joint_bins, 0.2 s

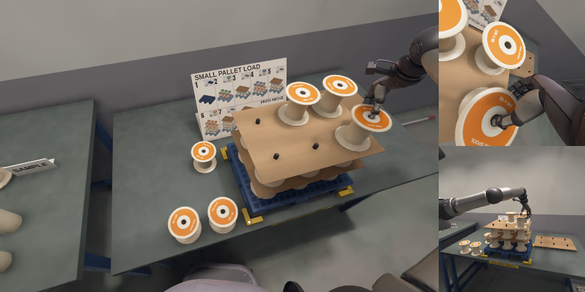R joints 117 57 63 67 -85 -79 23, 550 -386 353, -36 5 -93, 89 -29 -36, 56, tips 13 -1 104, 17 69 106, 3 66 106, -10 66 102. Torso joints 835. Base. Camera 123 2 756, 57 4 -82, 7 -100 0

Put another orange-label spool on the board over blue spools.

132 127 128 127 129 124 127 200 128 128 128 128 128 128 128 129 128 128 128 128 128 128 128 128
